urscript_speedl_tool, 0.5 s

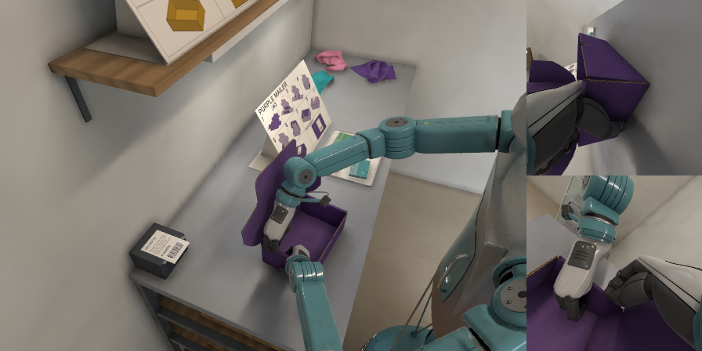R 18 788 553, -6 100 1, -59 -3 -81, 0, tips 14 46 123, 22 48 123, 4 47 123. L 40 867 542, -51 82 24, -45 -2 -89, 13, tips 15 -33 124, 21 -60 125, 4 -61 125. Base. Camera 1667, -1 68 73, 100 2 0

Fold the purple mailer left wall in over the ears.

speedl(in_tool([-0.001, 0.001, -0.008, 0.00, 0.00, 0.00]), a=5) # right
rq_move(255) # right
set_thumb([-0.001, -0.012, 0.005]) # right
set_index([0.001, 0.007, 0.004]) # right
set_middle([-0.001, 0.006, 0.003]) # right
speedl(in_tool([-0.011, 0.000, -0.013, 0.00, 0.00, 0.00]), a=5) # left
rq_move(255) # left
set_thumb([0.000, -0.003, 0.000]) # left
set_index([0.000, 0.003, 0.000]) # left
set_middle([0.000, 0.003, -0.002]) # left
set_base([0.000, 0.000, 0.000])
